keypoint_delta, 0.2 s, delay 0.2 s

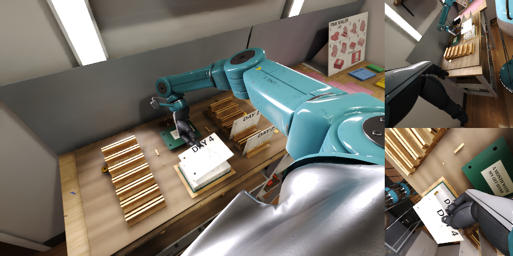R 19 473 358, 62 13 -78, -9 99 9, 0, tips 17 43 123, 21 56 126, 4 53 124. L -448 334 -77, 0 100 0, -31 0 -95, 96, tips 15 12 123, 21 -106 124, 4 -106 125. Base. Head -42 48. Camera 1390, 0 74 67, 100 0 0

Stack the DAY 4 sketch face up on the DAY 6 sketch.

R501508499499509501498509503t501516493i500491497m500493496 L500500500
